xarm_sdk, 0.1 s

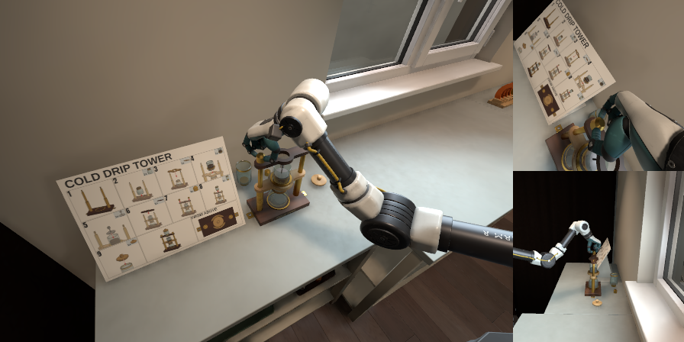R 649 -406 246, -1 -1 -100, 95 -31 -1, 11, tips 18 29 107, 18 64 108, 6 45 63, -10 43 56, -22 42 51. Base. Camera 535 63 662, 19 -70 -69, -96 -27 1
arm.set_servo_cartesian([648.6, -406.1, 245.7, -179.5, 0.7, 72.2])
arm.set_gripper_position(94)
arm.move_thumb(18.0, 28.6, 106.6)
arm.move_index(17.5, 63.6, 108.5)
arm.move_middle(6.3, 44.9, 62.8)
arm.move_ring(-10.1, 42.7, 56.4)
arm.move_little(-21.7, 41.9, 51.4)
base.move(0.0, 0.0, 0.0)

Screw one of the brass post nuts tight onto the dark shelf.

arm.set_servo_cartesian([648.7, -406.2, 241.8, -179.5, 0.7, 72.2])
arm.set_gripper_position(0)
arm.move_thumb(17.6, 33.3, 103.9)
arm.move_index(19.5, 54.7, 103.5)
arm.move_middle(6.3, 44.9, 62.7)
arm.move_ring(-10.2, 42.9, 56.2)
arm.move_little(-21.3, 41.9, 51.4)
